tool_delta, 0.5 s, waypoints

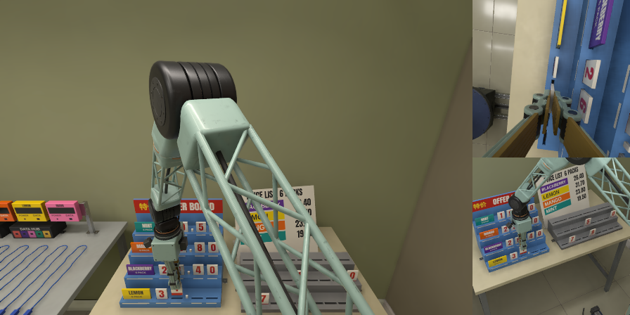R -235 742 618, 2 100 -1, 0 1 100, 4. Base. Camera 857, 0 34 94, 100 0 0

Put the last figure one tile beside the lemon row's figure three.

R502502514500502500496 B500500500
